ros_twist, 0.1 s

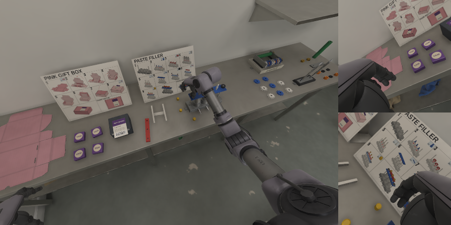R 597 -437 149, -1 0 -100, 99 12 -1, 63, tips 13 3 124, 24 81 125, 5 82 125, -11 40 66, -27 38 59. L 442 358 215, 0 0 -100, -100 0 0, 96, tips 15 12 123, 26 -105 124, 5 -106 125, -16 -106 122, -40 -102 103. Base. Head -34 58. Camera 217 -39 775, 44 -30 -85, -56 -83 0

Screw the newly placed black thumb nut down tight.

right_twist: {linear: {x: 0.070, y: -0.027, z: -0.001}, angular: {x: 0.00, y: 0.00, z: 0.00}}
right_gripper: {position: 0.053}
right_thumb: {thumb_x: 0.007, thumb_y: 0.020, thumb_z: -0.002}
right_index: {index_x: 0.000, index_y: 0.000, index_z: 0.000}
right_middle: {middle_x: 0.000, middle_y: 0.000, middle_z: 0.000}
right_ring: {ring_x: 0.000, ring_y: 0.000, ring_z: 0.000}
right_little: {little_x: 0.000, little_y: 0.000, little_z: 0.000}
left_twist: {linear: {x: 0.000, y: 0.000, z: 0.000}, angular: {x: 0.00, y: 0.00, z: 0.00}}
left_gripper: {position: 0.096}
left_thumb: {thumb_x: 0.000, thumb_y: 0.000, thumb_z: 0.000}
left_index: {index_x: 0.000, index_y: 0.000, index_z: 0.000}
left_middle: {middle_x: 0.000, middle_y: 0.000, middle_z: 0.000}
left_ring: {ring_x: 0.000, ring_y: 0.000, ring_z: 0.000}
left_little: {little_x: 0.000, little_y: 0.000, little_z: 0.000}
cmd_vel: {linear: {x: -0.001, y: 0.002}, angular: {z: 0.01}}
head: {pan: 0.00, tilt: 0.00}
